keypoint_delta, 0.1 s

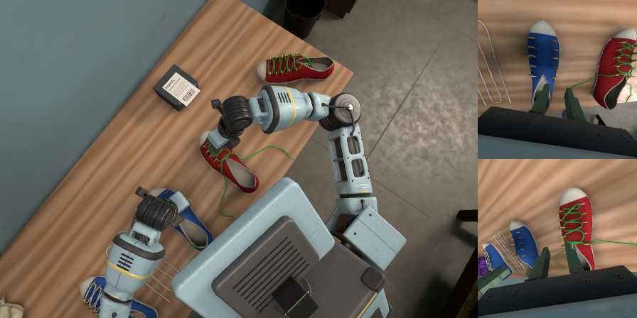R -56 1007 225, -29 92 -25, 71 39 59, 30. L -172 1001 34, 10 99 8, 76 -12 63, 30. Base. Camera 1175, 1 98 19, 100 -1 0

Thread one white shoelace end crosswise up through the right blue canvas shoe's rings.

R500500501 L500500501500501499500501499 B496532514
